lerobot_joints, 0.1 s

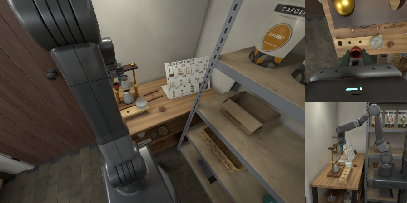R joints 2 23 88 0 68 -1, 499 -77 1010, 1 0 -100, -1 -100 0, 35. Torso joints 417. Base. Camera -97 -35 1458, 62 -29 -73, -43 -90 0
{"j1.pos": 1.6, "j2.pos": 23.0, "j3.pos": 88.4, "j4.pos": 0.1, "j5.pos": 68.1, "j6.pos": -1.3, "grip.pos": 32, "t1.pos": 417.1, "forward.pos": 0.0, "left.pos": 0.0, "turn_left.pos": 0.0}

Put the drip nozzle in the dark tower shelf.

{"j1.pos": 3.9, "j2.pos": 22.6, "j3.pos": 80.4, "j4.pos": 0.0, "j5.pos": 76.6, "j6.pos": -3.5, "grip.pos": 0, "t1.pos": 417.1, "forward.pos": 0.0, "left.pos": 0.2, "turn_left.pos": 0.0}
